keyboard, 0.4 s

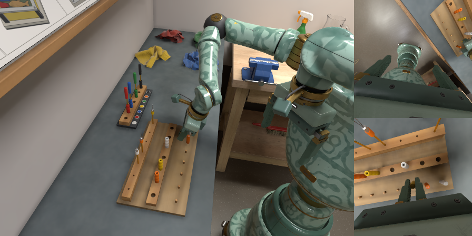R 45 642 620, -34 94 6, 17 0 98, 13. L 258 388 372, 0 100 0, -41 0 91, 110. Base. Camera 1587, 3 67 74, 100 -4 0

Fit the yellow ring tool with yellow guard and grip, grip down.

R> a58 r53 w56 x13
